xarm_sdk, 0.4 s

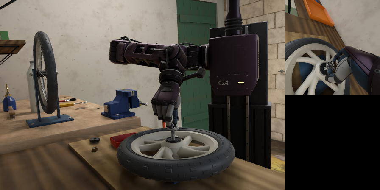R 502 -94 119, 0 0 -100, 99 12 0, 15, tips 14 20 91, 14 57 92, 5 38 53, -8 35 47, -18 35 43. Base. Camera 1036 119 278, -87 -48 -12, -48 88 -6
arm.set_servo_cartesian([502.5, -94.4, 119.1, 179.8, -0.1, 96.7])
arm.set_gripper_position(159)
arm.move_thumb(14.3, 20.0, 91.0)
arm.move_index(14.2, 57.2, 91.8)
arm.move_middle(5.3, 38.2, 52.9)
arm.move_ring(-8.5, 35.0, 47.4)
arm.move_little(-18.1, 34.5, 43.0)
base.move(0.0, 0.0, 0.0)

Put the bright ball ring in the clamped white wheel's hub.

arm.set_servo_cartesian([502.9, -94.6, 98.7, 179.8, -0.2, 96.7])
arm.set_gripper_position(0)
arm.move_thumb(14.9, 25.1, 89.3)
arm.move_index(15.3, 51.9, 90.2)
arm.move_middle(5.3, 38.3, 52.9)
arm.move_ring(-8.7, 34.7, 47.6)
arm.move_little(-17.7, 34.2, 43.2)
base.move(0.1, -0.1, 0.0)
